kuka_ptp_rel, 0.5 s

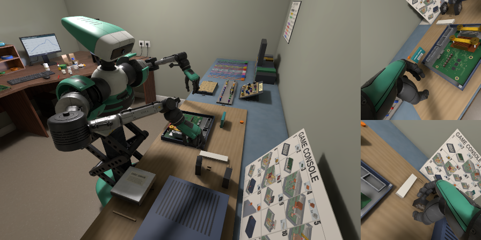R joints 113 50 -104 115 62 -65 67, 540 -122 113, 1 0 -100, 99 11 1, 37, tips 15 20 125, 24 73 125, 7 73 125, -10 41 66, -22 39 60. L joints 145 107 -119 134 88 -72 5, 399 320 163, 1 0 -100, -91 42 0, 32, tips 15 -23 124, 24 -70 125, 6 -70 125, -10 -40 66, -21 -39 60. Torso joints 206. Base. Camera 698 -702 644, -29 78 -55, 94 34 -1

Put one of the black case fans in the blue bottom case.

R: PTP_REL {A1 -2.89, A2 1.03, A3 -0.45, A4 -9.35, A5 2.40, A6 5.97, A7 -9.73}
R: GRIP(37.6)
L: GRIP(32.2)
